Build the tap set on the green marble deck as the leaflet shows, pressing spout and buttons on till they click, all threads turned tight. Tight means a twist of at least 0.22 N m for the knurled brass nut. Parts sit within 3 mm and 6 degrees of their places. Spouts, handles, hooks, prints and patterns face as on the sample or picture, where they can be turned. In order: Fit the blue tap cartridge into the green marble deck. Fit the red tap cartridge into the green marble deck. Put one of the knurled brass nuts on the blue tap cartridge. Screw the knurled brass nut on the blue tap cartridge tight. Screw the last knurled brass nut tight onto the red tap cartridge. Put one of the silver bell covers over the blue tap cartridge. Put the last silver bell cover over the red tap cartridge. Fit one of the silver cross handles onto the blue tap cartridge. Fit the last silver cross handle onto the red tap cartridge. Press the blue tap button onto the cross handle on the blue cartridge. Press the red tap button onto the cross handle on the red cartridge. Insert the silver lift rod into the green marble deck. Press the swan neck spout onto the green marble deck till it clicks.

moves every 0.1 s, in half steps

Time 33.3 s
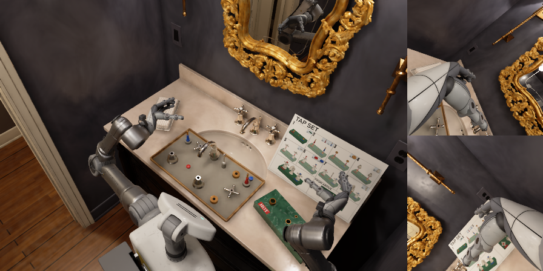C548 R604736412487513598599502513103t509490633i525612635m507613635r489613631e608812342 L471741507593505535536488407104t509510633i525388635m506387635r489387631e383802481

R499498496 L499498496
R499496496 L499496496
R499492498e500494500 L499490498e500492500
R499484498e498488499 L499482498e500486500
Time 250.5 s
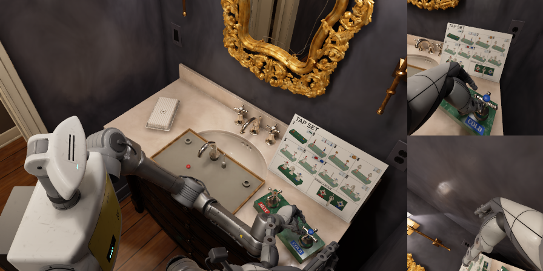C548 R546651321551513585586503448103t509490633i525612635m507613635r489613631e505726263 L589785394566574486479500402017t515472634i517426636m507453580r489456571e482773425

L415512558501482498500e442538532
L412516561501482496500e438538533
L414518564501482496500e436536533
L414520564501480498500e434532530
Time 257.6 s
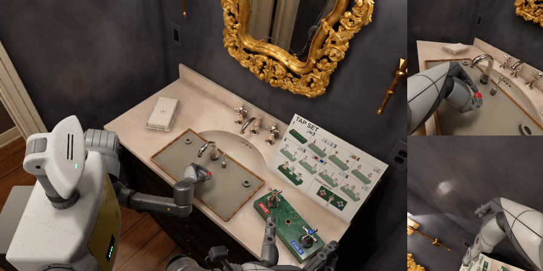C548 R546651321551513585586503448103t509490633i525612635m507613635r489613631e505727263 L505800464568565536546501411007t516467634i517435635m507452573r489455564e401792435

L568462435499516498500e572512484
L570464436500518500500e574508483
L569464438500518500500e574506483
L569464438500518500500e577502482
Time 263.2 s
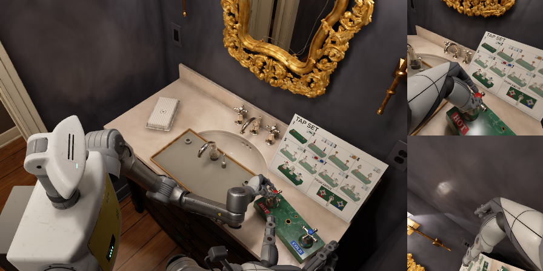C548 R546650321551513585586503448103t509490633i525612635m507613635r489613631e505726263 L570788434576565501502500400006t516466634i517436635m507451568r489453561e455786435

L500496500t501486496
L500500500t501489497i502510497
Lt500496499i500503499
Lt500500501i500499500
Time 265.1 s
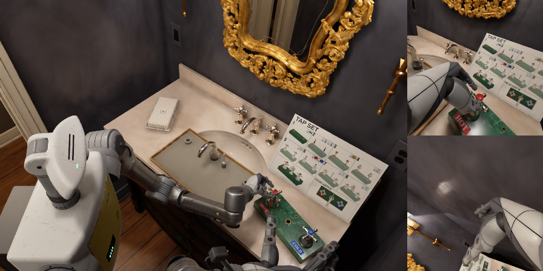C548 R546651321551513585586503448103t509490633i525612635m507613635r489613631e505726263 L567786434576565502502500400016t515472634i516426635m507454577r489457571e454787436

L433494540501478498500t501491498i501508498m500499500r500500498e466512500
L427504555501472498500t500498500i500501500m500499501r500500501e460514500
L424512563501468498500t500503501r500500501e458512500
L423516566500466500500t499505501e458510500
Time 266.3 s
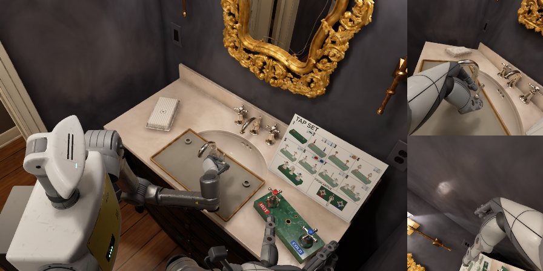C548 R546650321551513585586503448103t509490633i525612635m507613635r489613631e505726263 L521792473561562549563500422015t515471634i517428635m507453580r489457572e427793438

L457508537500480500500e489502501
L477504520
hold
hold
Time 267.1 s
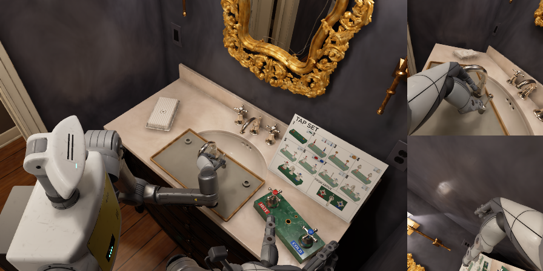C548 R546651321551513585586503448103t509490633i525612635m507613635r489613631e505726263 L514794480554562556572500431015t515471634i517428635m507453580r489457572e425793438

L523510526502500499500
L528514532e525498499
L529516530e527500485
L522514523
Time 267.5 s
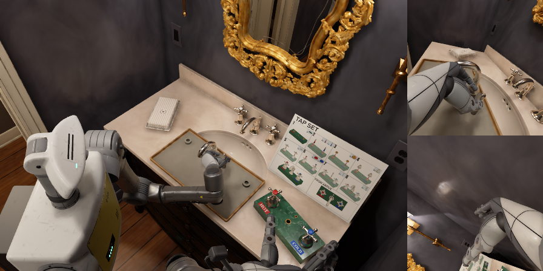C548 R546651322551513585586503448103t509490633i525612635m507613635r489613631e505726263 L519797485554561557572500431015t515471634i517428635m507453580r489457572e429793438

L516510517
L507506511
hold
hold
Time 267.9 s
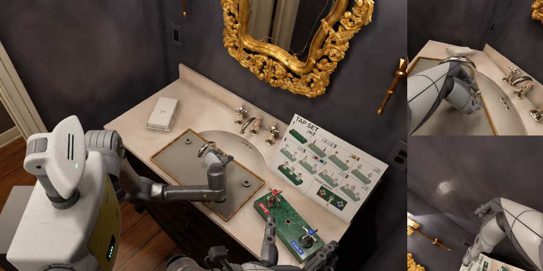C548 R546651322551513585586503448103t509490633i525612635m507613635r489613631e505726263 L522799489555561557572500431015t515471634i517428635m507453580r489457572e431792438

Lt501497500i500501500
Lt501494500i500504500
hold
Lt501495500i500504500
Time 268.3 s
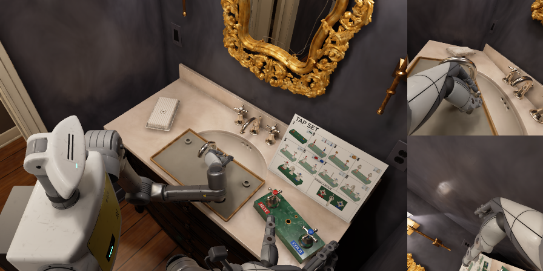C548 R546651321551513585586503448103t509490633i525612635m507613635r489613631e505726263 L522799489555561557572500431008t516466634i517431635m507453580r489457572e431792438

Lt501496500i500505500
Lt500496500
Lt501496500i501505500
Lt500499499i500502499
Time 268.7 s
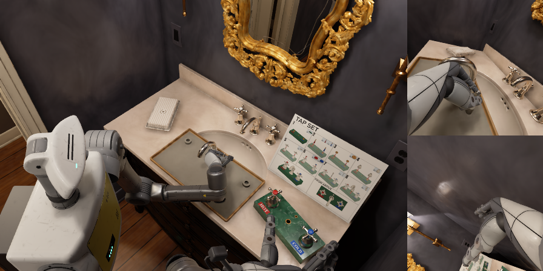C548 R546651321551513585586503448103t509490633i525612635m507613635r489613631e505726263 L522799489555561557572500431004t516463635i517434636m507453580r489457572e431792438

Lt500495498i501506498m500500499r500500498
Lt501490497i501510497m500500496r500500497
Lt501490497r500500497
Lt501490497r500500497
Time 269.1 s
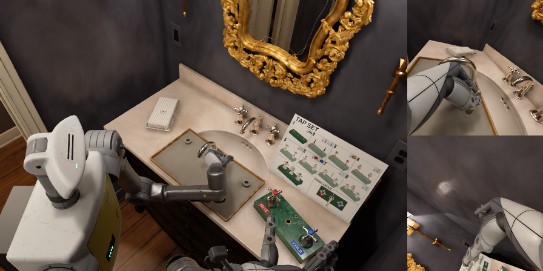C548 R546651321551513585586503448103t509490633i525612635m507613635r489613631e505726263 L522799489555561557572500431002t516462634i517436635m507452577r489457569e431792438

Lt501490497m500500497r500500497
Lt501490497m500500497r500500497
Lt501491497m500500497r500500497
Lt501491497m500500497r500499497
hold
Lt501491497m500500497r500499497
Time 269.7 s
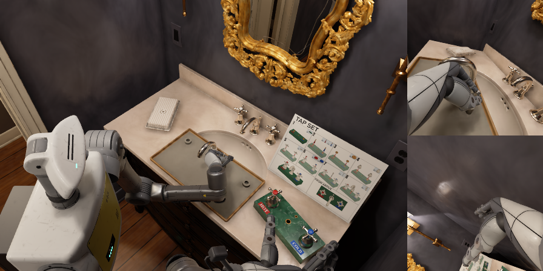C548 R546651321551513585586503448103t509490633i525612635m507613635r489613631e505726263 L522799489555561557572500431002t516462634i517436635m507452572r489456564e431792438

L498496499
Lt501491497m500500497r500499498
hold
hold
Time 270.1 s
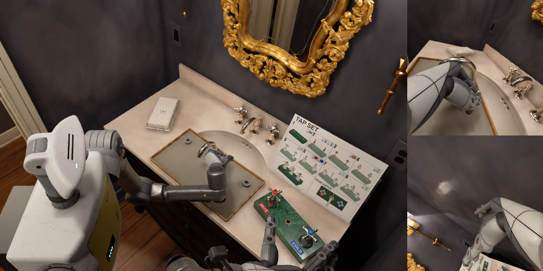C548 R546651321551513585586503448103t509490633i525612635m507613635r489613631e505726263 L522799489555561557572500431002t516462634i517436635m507452569r489455561e431792438

L498478499t501491498m500499499r500499499
L499458498
L501446496
L509442492
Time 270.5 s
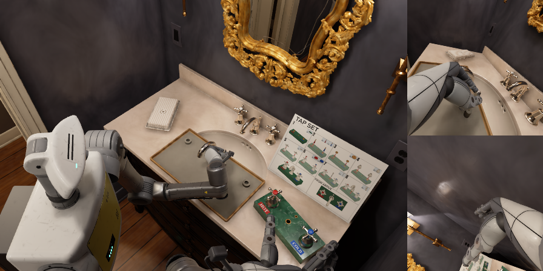C548 R546651321551513585586503448103t509490633i525612635m507613635r489613631e505726263 L523790488555561557572500431003t516462634i517436635m507451568r489454560e433792438

L537452476500504500500e550490501
L563466457500510500500e562488494
L579474447500514500500e569486486
L585476442500514500500e571484480
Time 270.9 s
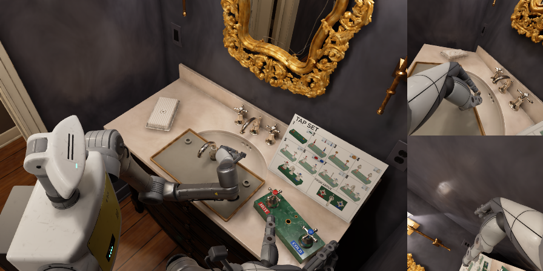C548 R546651322551513585586503448103t509490633i525612635m507613635r489613631e505726263 L537783479559562553567500426003t516462634i517436635m507451568r489454560e445790437

L587474441501514498500e573480479
L586474443501516498500e572476476
L585474442500516500500e570474475
L585476442498516499500e571470474
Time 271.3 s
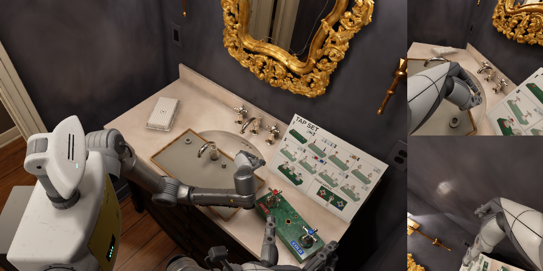C548 R546651321551513585585503448103t509490633i525612635m507613635r489613631e505726263 L557778466564561547559501419003t516462634i517436635m507451568r489454560e461785432

L586476443498514499500e569468473
L586474443501516498500e567464472
L584476438501516498500e563462471
L582482437498516499500e559462470
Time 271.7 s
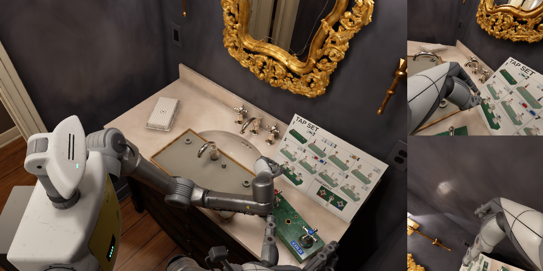C548 R546651321551513585585503448103t509490633i525612635m507613635r489613631e505726263 L576774453568561540550501413003t516462634i517436635m507451568r489454560e475778426

L577490432498518499500
L570500423498520499500
L553518416498518499500
L538534411501516498500
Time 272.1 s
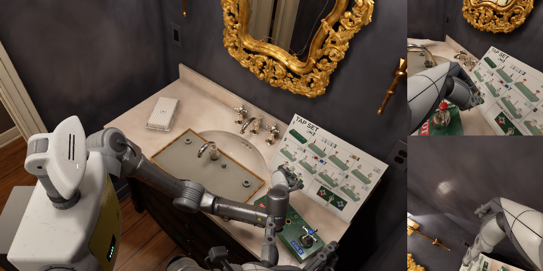C548 R546651321551513585585503448103t509490633i525612635m507613635r489613631e505726263 L591776435573562531539500408003t516462634i517436635m507451568r489454560e484771417

L519548410501516498500
L507554414498516499500
L500548433498512499500
L498532453500508500500
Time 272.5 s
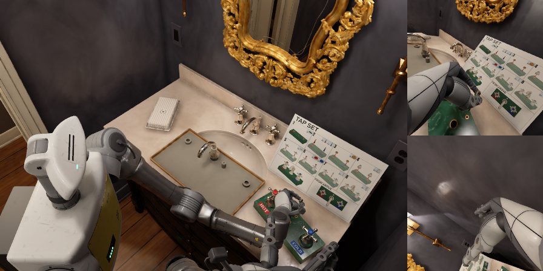C548 R546651321551513585586503448103t509490633i525612635m507613635r489613631e505726263 L593785420575561525531500405003t516462634i517436635m507451568r489454560e483772409

L499518477e502496494
hold
L497498503498502499500
hold
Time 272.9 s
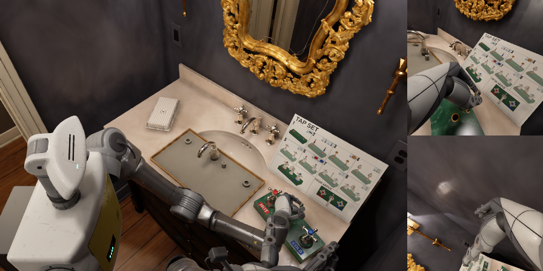C548 R546651321551513585586503448103t509490633i525612635m507613635r489613631e505726263 L593788416576561523528500404003t516462634i517436635m507451568r489454560e482772408

hold
hold
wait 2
L499498504
hold
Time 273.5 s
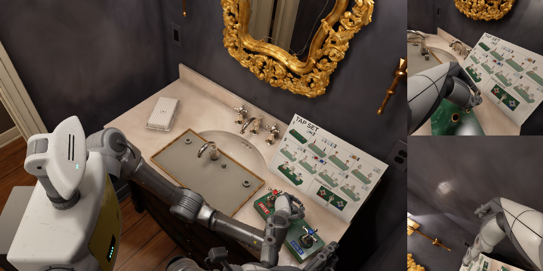C548 R546651321551513585586503448103t509490633i525612635m507613635r489613631e505726263 L594788416576561522528500404003t516462634i517436635m507451568r489454560e482772409

L497498503
hold
hold
L495502503
L495506503499500502500
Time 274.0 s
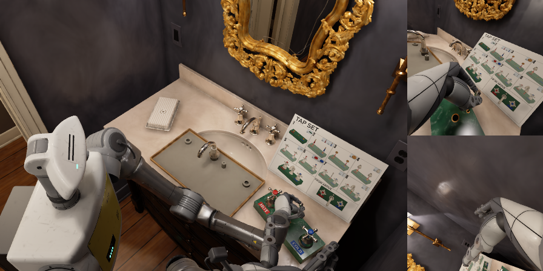C548 R546651321551513585586503448103t509490633i525612635m507613635r489613631e505726263 L593788417576561522528500404003t516462634i517436635m507451568r489454560e482772409

L497508503
L498508501
L498508501
L498508501
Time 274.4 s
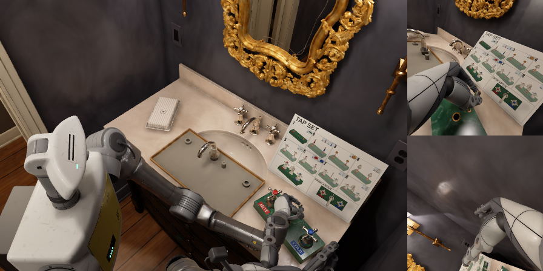C548 R546651321551513585586503448103t509490633i525612635m507613635r489613631e505726263 L593790417575562522528500404003t516462634i517436635m507451568r489454560e482772409

hold
hold
hold
L496508501
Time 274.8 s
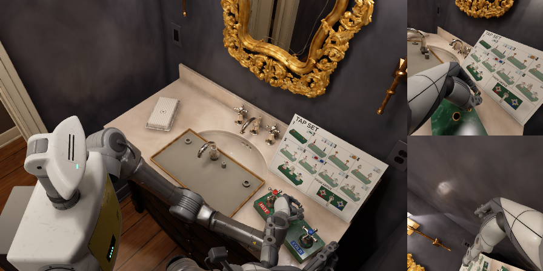C548 R546651321551513585586503448103t509490633i525612635m507613635r489613631e505726263 L593791417575562522528500404003t516462634i517436635m507451568r489454560e482772408

L496518501
L498522501
L497522503
L497516503
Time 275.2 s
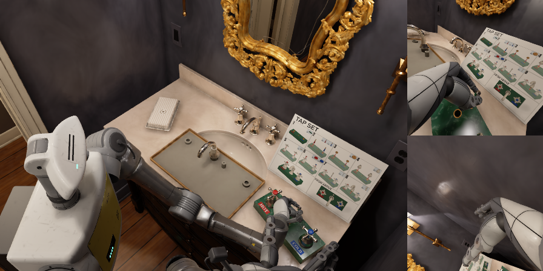C548 R546651321551513585586503448103t509490633i525612635m507613635r489613631e505726263 L593796417575562522528500404003t516462634i517436635m507451568r489454560e481773408

L498510501
L498506501
L498504501
hold
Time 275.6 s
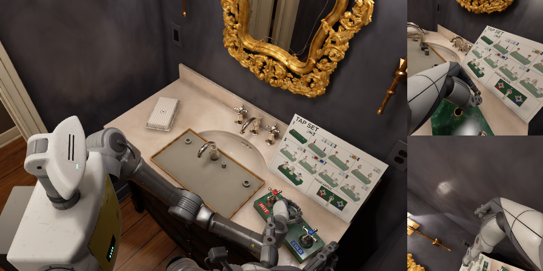C548 R546651321551513585586503448103t509490633i525612635m507613635r489613631e505726263 L593798417575562522528500404003t516462634i517436635m507451568r489454560e481773408

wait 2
Lt501493498i501507498
Lt500498499i500502499
Lt500501500i500499500
hold
Lt500501500i500499500
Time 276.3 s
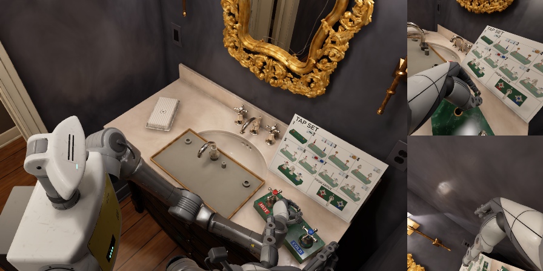C548 R546651321551513585586503448103t509490633i525612635m507613635r489613631e505726263 L593798417575562522528500404005t516464634i517435636m507451568r489454560e481773408

Lt500501500i500499500
Lt499503500i499497500
Lt499506500i499494500m500501503r500501503
Lt499506500r500502506
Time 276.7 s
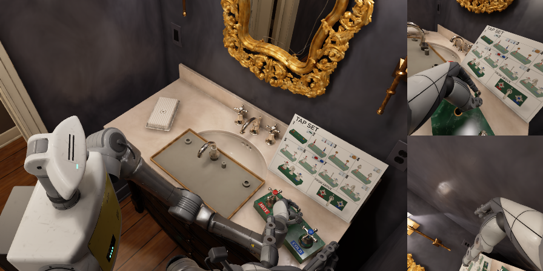C548 R546651321551513585586503448103t509490633i525612635m507613635r489613631e505726263 L593798417575562522528500404009t516467634i516432636m507451569r489454561e481773408

Lm499501508r500502508
Lm499500505r500502507
Lm500500503r500501505
L496494501m500500502
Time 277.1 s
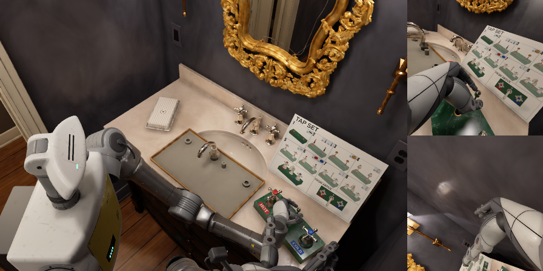C548 R546651321551513585586503448103t509490633i525612635m507613635r489613631e505726263 L593798417575562522528500404015t515471634i516428636m507453575r489457570e481773408

L490480499m500500502
L482462497r500500501
L480438498m500500502
L482424499m500500502
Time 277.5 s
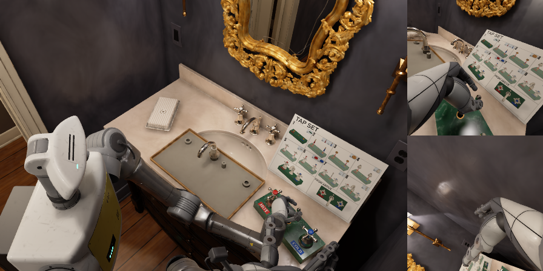C548 R546651321551513585586503448103t509490633i525612635m507613635r489613631e505726263 L590790416575562522528500404015t515471634i516428636m507453577r489457571e479774408

L488430498m500500502
L494446500m500500502
L496470501m500500502e511490505
L498490501
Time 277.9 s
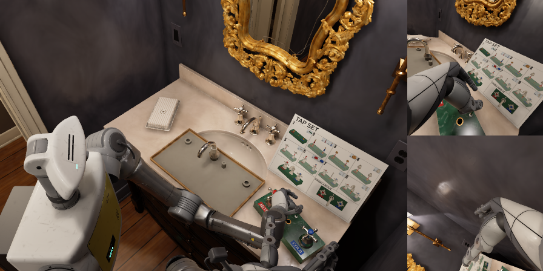C548 R546651321551513585586503448103t509490633i525612635m507613635r489613631e505726263 L589779416575562522528500404015t515471634i516428636m507453579r489457571e480773408

hold
hold
hold
Lt499504501i500494501m499500505r500500501
Lt497516502i501482502m499498521r500502514
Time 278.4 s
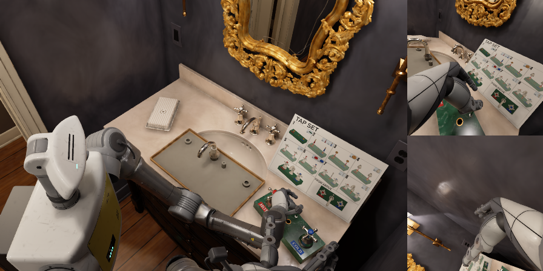C548 R546651321551513585586503448103t509490633i525612635m507613635r489613631e505726263 L589779416575562522528500404015t515471634i516428636m507453580r489457571e481773409

L498498501t495529501i504470501m498477545r499492540
Lt495533498i508468499m497442549r497452557
Lt496525497i506477497m500439533r498433545
Lt498513497i505489498m502457510r501441520
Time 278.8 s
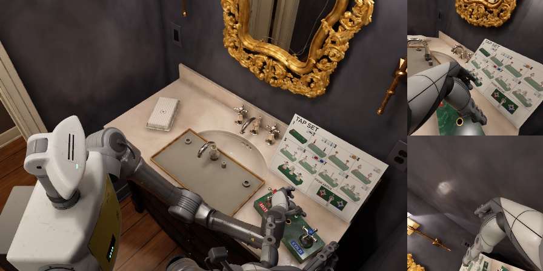C548 R546651321551513585586503448103t509490633i525612635m507613635r489613631e505726263 L589779416575562522528500404091t509505634i523391636m504405635r487419631e481773409

Lm502482500r501474501
Lr501489498
L498496501t501496501i500502501m500502500r500499499
L495478503500498500500t501492501i500505501m500508500r500503500
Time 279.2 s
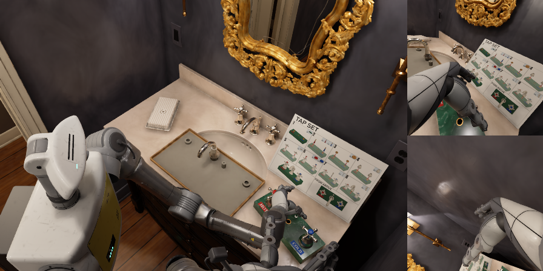C548 R546651321551513585586503448103t509490633i525612635m507613635r489613631e505726263 L589779416575562522528500404104t509509633i525388635m506388635r488389631e481773409

L489460509500496500500t502490501i500508501m500511500r500509500
L463460531501492498500t502489500i500510500m500511500r500510500
L437472556501488498500t502490500i500510499m500511500r500511500
L423484568500486500500t502491500i500509499m500511500r500511500
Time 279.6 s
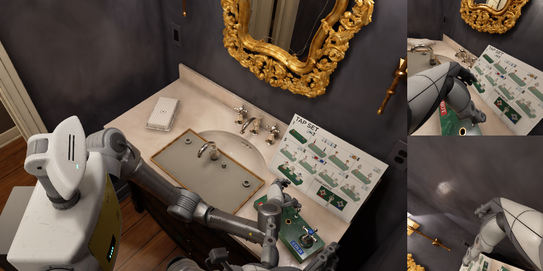C548 R546651321551513585586503448103t509490633i525612635m507613635r489613631e505726263 L582771422574561526533500406079t511496634i524400636m506402635r488401631e478775411

L417492573500484500500t502491500i500509500m500511500r500511500
L417498573500484500500t502490500i500509500m500511500r500511500e457532539
L418500571501486498500t502490500i500511500m500511500r500511500e454530542
L417500573501486498500t502490500i500511500m500505500r500505500e450528539
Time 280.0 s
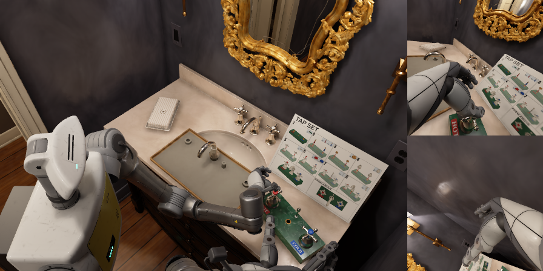C548 R546651321551513585586503448103t509490633i525612635m507613635r489613631e505726263 L564770437572561533543499410055t513485634i524412635m506416635r488415632e468782419

L417500573502486501500t500498500i500505500m500504500r500505500e450524535
L417500573502486501500t500498500i500505500e450522535
L418500571500486500500i500501500e450520535
L418500571500486500500t500494499i500504499m500502499e447518536
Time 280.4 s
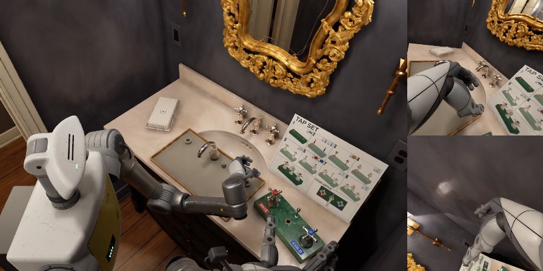C548 R546651321551513585586503448103t509490633i525612635m507613635r489613631e505726263 L547770452569561540551499414045t513481634i524419635m506420635r489420632e456788427

L417500573502486501500t500498500i500501500m501500500e447514536
L418500571502486501500t500497500i500502500m500501500e446512534
L418500571500486500500t500501500i500499500m500500501e446512532
L418500569500486500500e446510532
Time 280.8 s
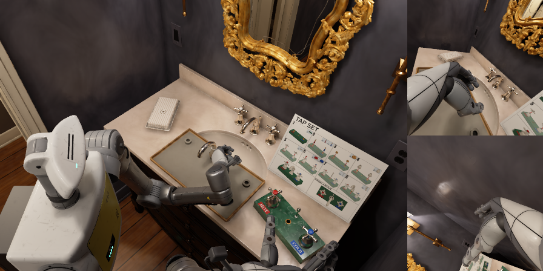C548 R546651321551513585586503448103t509490633i525612635m507613635r489613631e505726263 L529770468565561546559499419041t514477634i524421635m506421635r489420632e443791434

L420500570500486500500t500501500e444506531
L420500572501486498500e442504524
L418502571502486499500e444510498
L421508568502486501500e446510492
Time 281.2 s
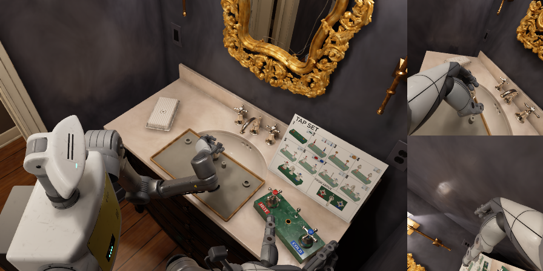C548 R546651321551513585586503448103t509490633i525612635m507613635r489613631e505726263 L514771481561560551565499424042t514478634i524420635m506421636r489420632e430793438

L427516561502486501500e445504502
L450530539500488500500e456500501
L478538516500492500500e473502494
L495526503
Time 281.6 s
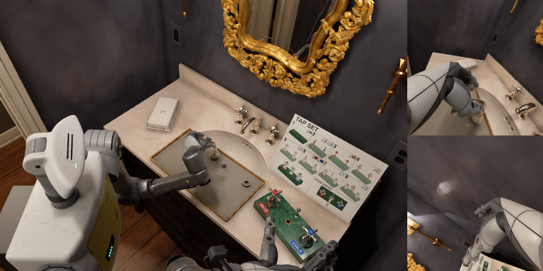C548 R545650322551513585586502448103t509490633i525612635m507613635r489613631e505726263 L501776492556560556571499430042t514478634i524420635m506421636r489420632e419793438

L499510498
hold
hold
hold
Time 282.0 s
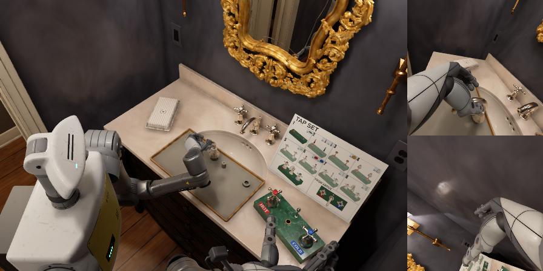C548 R546651321551513585586503448103t509490633i525612635m507613635r489613631e505726263 L501778492556560557572500431042t514478634i524420635m506421636r488420632e419793437

L498498501
L503504503501498498500
L510518509502498499500
L515526513504498499500
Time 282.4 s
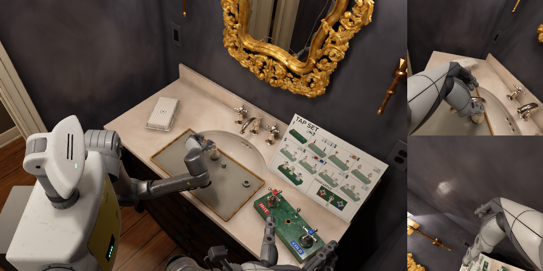C548 R546651321551513585586503448103t509490633i525612635m507613635r489613631e505726263 L502780493555560558573500431042t514478634i524420635m506421636r488420632e419793437

L516528515
L514526515502500499500
L511522512
L509518511
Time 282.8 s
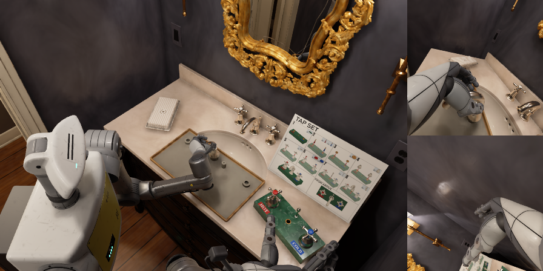C548 R546651322551513585586503448103t509490633i525612635m507613635r489613631e505726263 L506786497555558560573501432042t514478634i524420635m506421636r488420632e419793437

L509516511e507498512
L508512509
hold
hold
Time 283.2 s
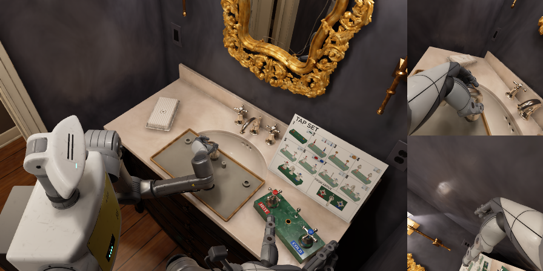C548 R546651322551513585586503448103t509490633i525612635m507613635r489613631e505726263 L508789499555558560573501432042t514478634i524420635m506421636r488420632e420793439

Lt500499500m500503499r500502500
Lt501495500i500504500m500506499r500506500
Lt501492500i500507500m500509499r500509500
L498498501t502490500i500510500m500511500r500511500
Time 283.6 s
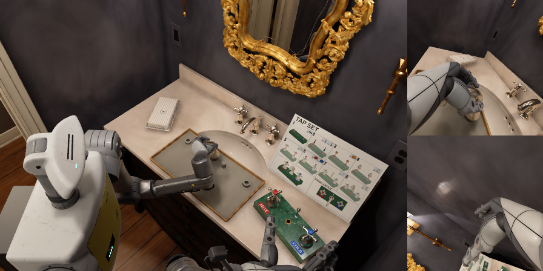C548 R546651321551513585586503448103t509490633i525612635m507613635r489613631e505726263 L508789498555558560573501432034t514474634i524423635m506426635r489425632e420793439

Lt502490500i500510500m500511500r500511500
Lt502490500i500511500m500504500r500506500
Lt501495500i500509500m500501500r500506500
Lt500494498i500501499m500503499r500502500
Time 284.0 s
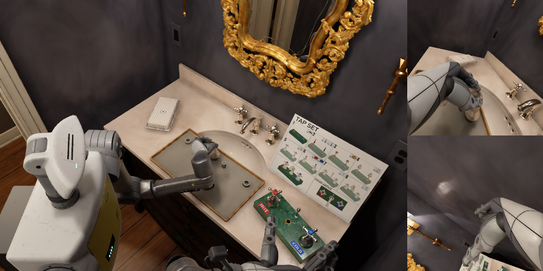C548 R546651321551513585586503448103t509490633i525612635m507613635r489613631e505726263 L508789499555558560573501432017t516466635i525435636m506432636r489436632e420793439

Lt501487495i499504497m500507497
Lt501486494
Lt501484495i499508498m500510497r500501500
Lt501485495r500503500
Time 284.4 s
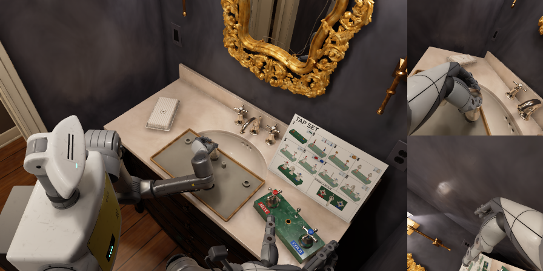C548 R546651322551513585586503448103t509490633i525612635m507613635r489613631e505726263 L508789499555558560573501432015t516465633i524435634m506433636r489437632e420793439

Lt501485496i499507498
Lt501485496
Lt501484495
Lt501484495
